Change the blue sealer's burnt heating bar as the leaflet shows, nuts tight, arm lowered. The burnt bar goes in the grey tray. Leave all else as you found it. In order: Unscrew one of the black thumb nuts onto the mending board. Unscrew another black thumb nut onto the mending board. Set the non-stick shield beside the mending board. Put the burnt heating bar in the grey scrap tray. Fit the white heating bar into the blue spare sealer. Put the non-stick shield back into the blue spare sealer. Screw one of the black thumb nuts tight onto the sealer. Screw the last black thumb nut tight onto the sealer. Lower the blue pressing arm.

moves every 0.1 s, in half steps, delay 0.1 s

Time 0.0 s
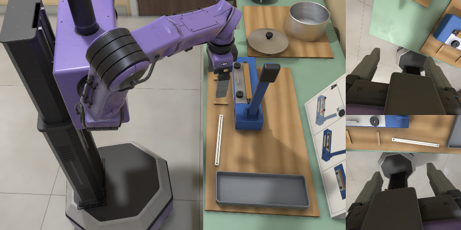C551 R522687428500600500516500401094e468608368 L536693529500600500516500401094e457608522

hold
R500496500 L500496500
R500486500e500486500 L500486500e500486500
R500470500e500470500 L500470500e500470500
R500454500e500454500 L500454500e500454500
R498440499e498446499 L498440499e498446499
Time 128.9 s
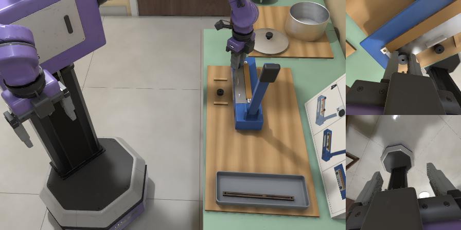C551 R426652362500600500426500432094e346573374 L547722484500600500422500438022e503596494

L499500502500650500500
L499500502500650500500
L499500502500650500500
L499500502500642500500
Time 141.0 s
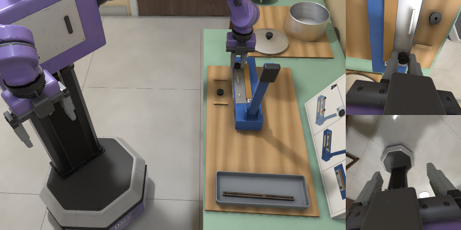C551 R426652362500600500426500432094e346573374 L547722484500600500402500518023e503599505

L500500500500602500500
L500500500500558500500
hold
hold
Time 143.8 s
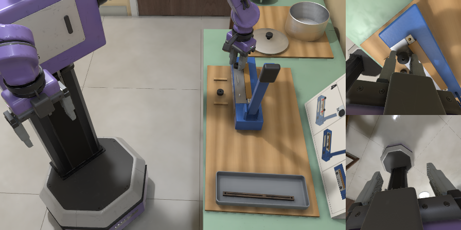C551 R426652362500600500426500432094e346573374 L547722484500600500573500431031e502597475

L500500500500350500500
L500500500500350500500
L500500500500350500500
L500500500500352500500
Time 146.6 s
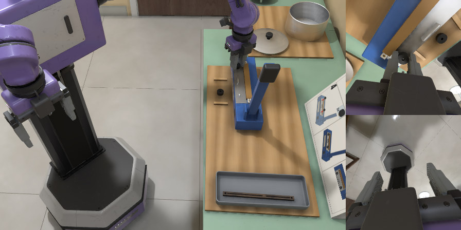C551 R426652362500600500426500432094e346573374 L547723484500600500406500465023e503597497

L499498502500652500500
L499498502500652500500
L500498500500628500500
L500500500500584500500
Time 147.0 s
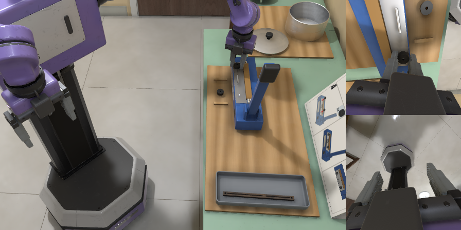C551 R426652362500600500426500432094e346573374 L547723485500600500411500545025e503600508

L499500497
hold
hold
hold
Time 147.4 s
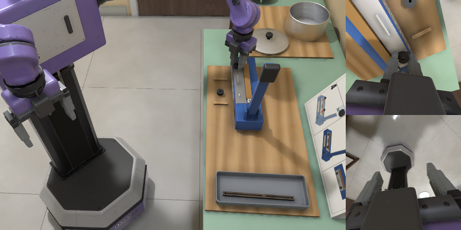C551 R426652362500600500426500432094e346573374 L547722485500600501426500567022e502602513

L498500499497500501510
L498500499499500502508
hold
L500500500500498500500
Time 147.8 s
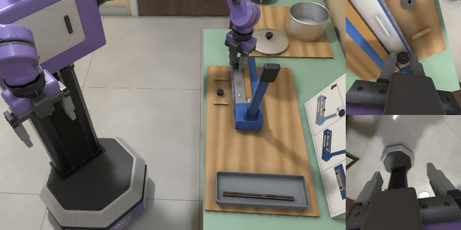C551 R426652362500600500426500432094e346573374 L547723484500600500426500567030e502602513

L500500500500492500500
L500500500500458500500
L500498500500418500500
L500498500500388500500
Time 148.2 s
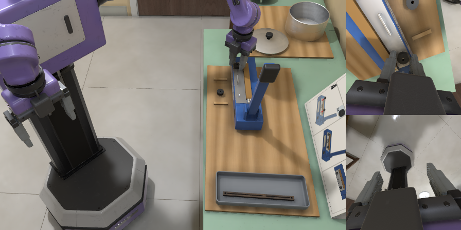C551 R426652362500600500426500432094e346573374 L547723484500600500419500558030e503602512

L500498500500374500500
L500500500500370500500
L500500500500374500469
L500500500500408500500
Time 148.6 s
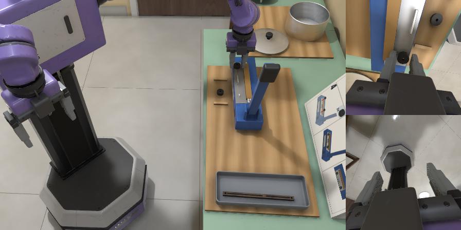C551 R426652362500600500426500432094e346573374 L547722484500600500400500493030e503598503

hold
hold
L500500500500500500500
L500500500500538500500
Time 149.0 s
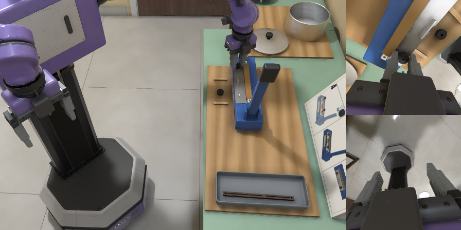C551 R426652362500600500426500432094e346573374 L547722484500600500407500464023e503597498

L500500500500580500500
L500500500500614500500
L500500500500628500500
L500500500500634500500
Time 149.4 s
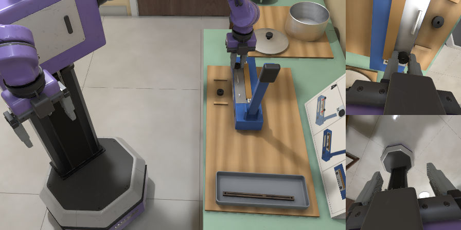C551 R426652362500600500426500432094e346573374 L547722484500600500400500504022e503598502

L500500500500630500500
L500500500500596500500e495520551
hold
hold
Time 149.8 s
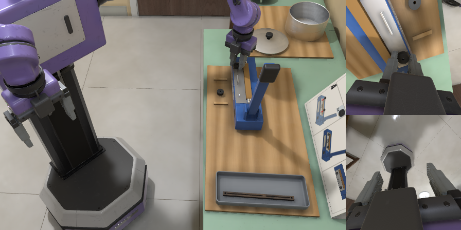C551 R426652362500600500426500432094e346573374 L547722484500600500422500563024e503601511

hold
hold
hold
L498500499500502500510
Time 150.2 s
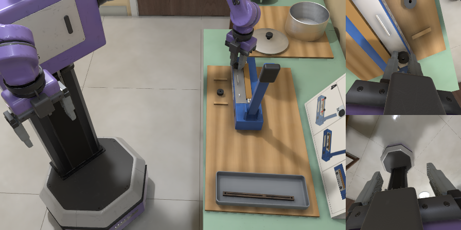C551 R426652362500600500426500432094e346573374 L547722484500600500425500567023e502602513

hold
hold
hold
L500492500
L500480500
